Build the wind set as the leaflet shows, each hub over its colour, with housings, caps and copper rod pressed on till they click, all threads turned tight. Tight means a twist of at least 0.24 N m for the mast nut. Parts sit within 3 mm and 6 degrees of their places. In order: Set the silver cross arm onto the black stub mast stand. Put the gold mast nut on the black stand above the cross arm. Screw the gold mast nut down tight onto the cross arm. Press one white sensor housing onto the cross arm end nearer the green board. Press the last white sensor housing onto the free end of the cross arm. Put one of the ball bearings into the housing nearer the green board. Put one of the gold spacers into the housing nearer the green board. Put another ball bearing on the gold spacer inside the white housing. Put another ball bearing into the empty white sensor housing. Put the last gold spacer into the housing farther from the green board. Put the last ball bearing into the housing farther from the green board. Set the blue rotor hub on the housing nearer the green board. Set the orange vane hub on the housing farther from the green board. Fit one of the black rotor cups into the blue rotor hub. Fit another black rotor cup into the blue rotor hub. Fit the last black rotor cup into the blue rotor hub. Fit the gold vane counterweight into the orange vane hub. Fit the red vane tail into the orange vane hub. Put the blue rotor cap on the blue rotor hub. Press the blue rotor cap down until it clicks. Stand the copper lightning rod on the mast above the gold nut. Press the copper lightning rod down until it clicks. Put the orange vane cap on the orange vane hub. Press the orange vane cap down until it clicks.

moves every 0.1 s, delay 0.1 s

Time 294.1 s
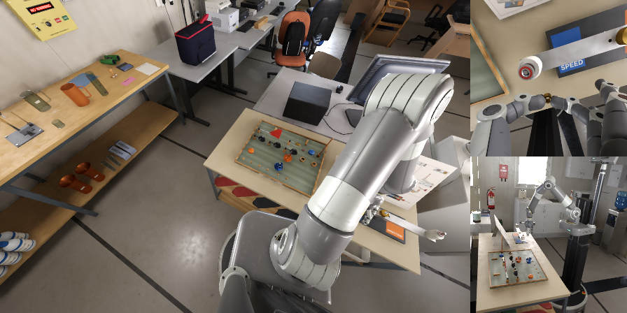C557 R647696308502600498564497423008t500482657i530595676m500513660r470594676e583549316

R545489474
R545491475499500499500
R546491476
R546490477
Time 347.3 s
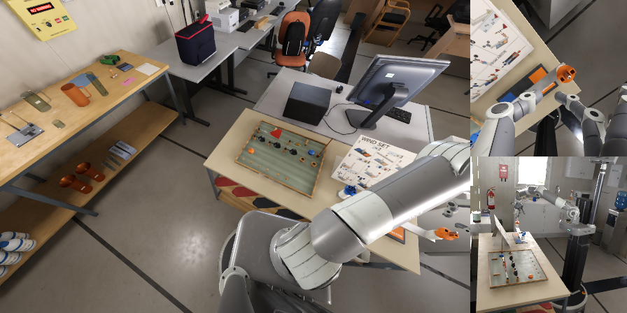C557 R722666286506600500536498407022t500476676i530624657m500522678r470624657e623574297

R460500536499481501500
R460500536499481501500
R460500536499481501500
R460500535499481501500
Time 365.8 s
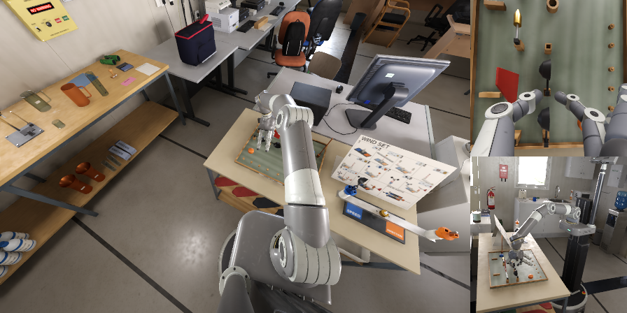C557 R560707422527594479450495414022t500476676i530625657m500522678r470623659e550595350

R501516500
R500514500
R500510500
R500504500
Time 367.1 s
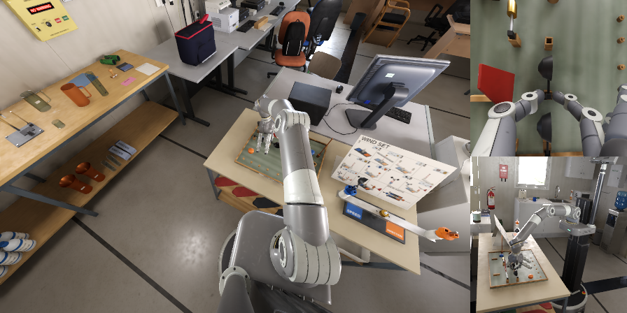C557 R560714422527594479449495414013t500481676i530625657m500517678r470622660e550601350

Rt500504500m500496500
Rt500504500m500496500
Rt500502499m500496498
Rt500509496i500495504m500485493r500499500
Rt500515493i500493506m500476488r500496504
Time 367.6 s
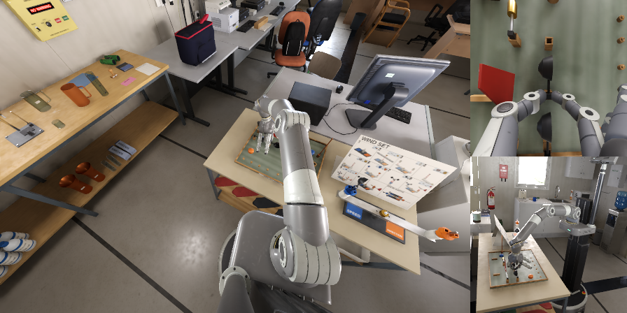C557 R560714422527594479449495414007t500484676i530625657m500514678r470622660e550601350

Rt500518492i500493506m500474487r500493506
Ri500492506m500474487r500493505
R500500500i500492506r500493505
Ri500492506r500493505
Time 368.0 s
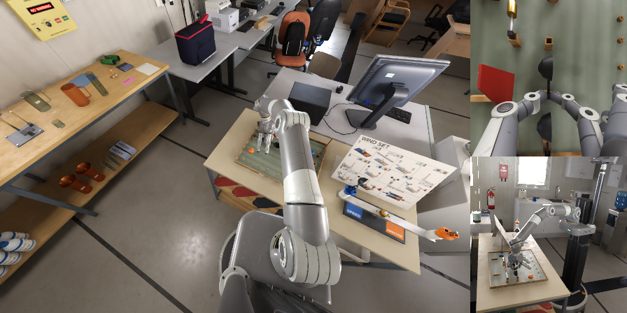C557 R560714422527594479449495414004t500485675i530617664m500512677r470615665e550601350

Ri500492505r500493505
Ri500492505
R500497500i500493504r500498501
R500492500i500492504r500501499
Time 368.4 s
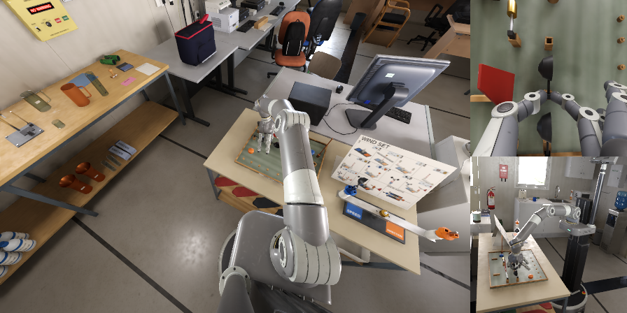C557 R560714422527594479449495414004t500485675i530607670m500512677r470607671e550601350

R500481500
R501469500i500494503r500498501
R505462494500502500500i500494502r500496502
R513461485500505500500
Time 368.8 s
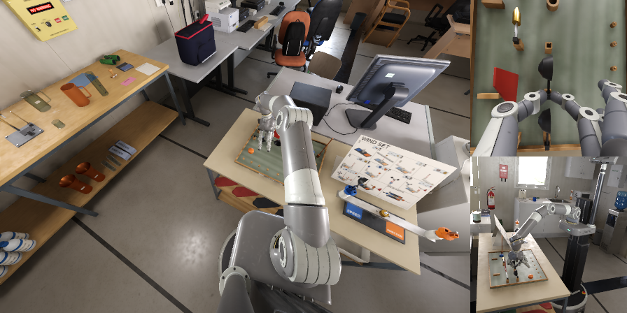C557 R561706422527594479449495414004t500485675i530599674m500512677r470607671e551595349

R522466475501507501500i500497501r500496502
R529476467501510501500r500496502
R533484463501511501500
R533487463500511501500t500517492r500496502
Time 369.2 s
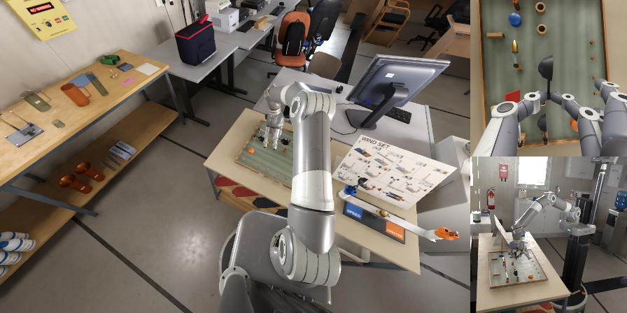C557 R569692412524595478441497419004t500485675i530594676m500512677r470602673e558575343

R533486463500512501500
R533486462500512501500
R533486462500512501500r500498501
R533486463500511501500
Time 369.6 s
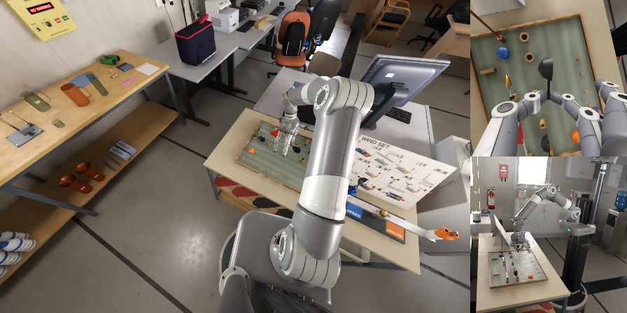C557 R584686395519595476428497431004t500485675i530594676m500512677r470598675e568561333

R533486463500511501500
R533486463499512501500
R533487463499512501500
R533487463499511500500
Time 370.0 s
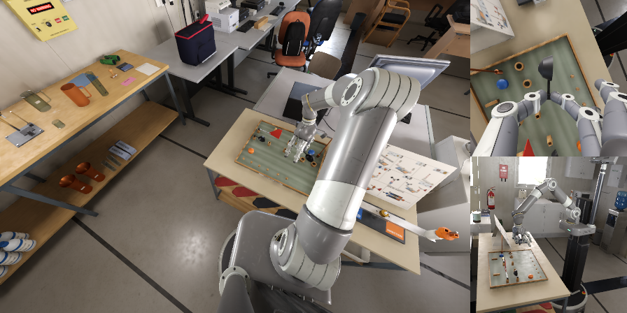C557 R598680379513596474417496445004t500485675i530594676m500512677r470597676e575551322

R533486462499511500500
R533486463499512500500
R534487463499512500500
R533487463499511500500
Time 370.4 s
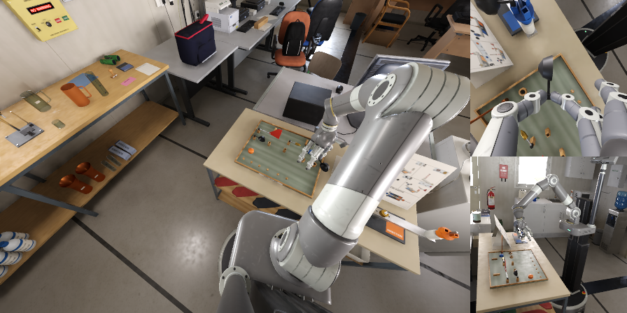C557 R613674362508596472408496460004t500485675i530594676m500512677r470597676e581544311

R533487462498511500500
R533486462498511500500
R533486463498512500500
R533487463498512500500
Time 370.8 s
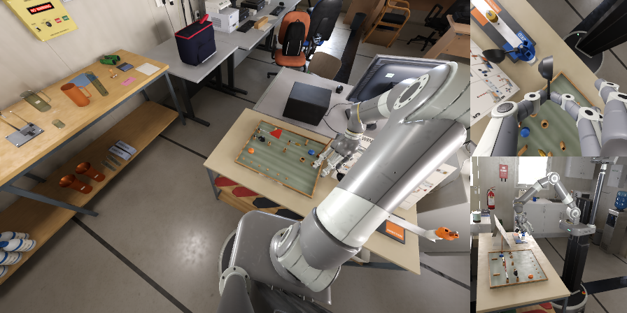C557 R628668345503595469403495477004t500485675i530594676m500512677r470597676e585539302

R533491463498511500500
R533498463498511500500
R529509468498510500500
R521521476498507500500
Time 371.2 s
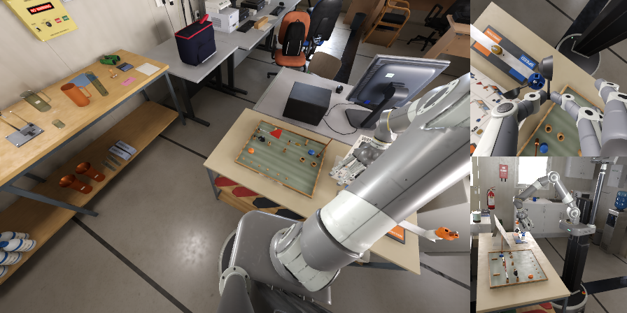C557 R642664329497594467400495495004t500485675i530594676m500512677r470597676e590538296

R513525485499504499500
R506519493500502499500
R501511498
R500504499
